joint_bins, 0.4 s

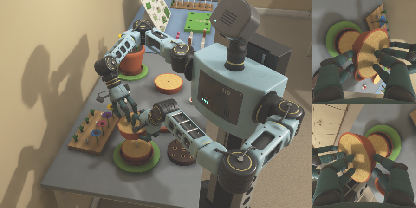R joints 80 98 -81 128 -55 72 -67, 337 -255 190, -1 61 -80, 1 -80 -61, 43, tips 18 -30 131, 19 29 131, -19 29 131, -19 -30 131. L joints 88 13 -88 111 -98 55 10, 336 -170 191, 1 -61 -79, 1 -79 61, 43, tips 19 30 131, 19 -29 131, -19 -29 131, -19 30 131. Torso joints 679. Base. Camera 869 561 1038, -50 -60 -63, -77 63 0

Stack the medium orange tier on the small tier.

124 128 124 129 125 123 125 63 128 128 128 128 128 128 128 128 128 128 128 128 125 130 124 129 123 125 128 63 128 128 128 128 128 128 128 128 128 128 128 128 128 128 128 128
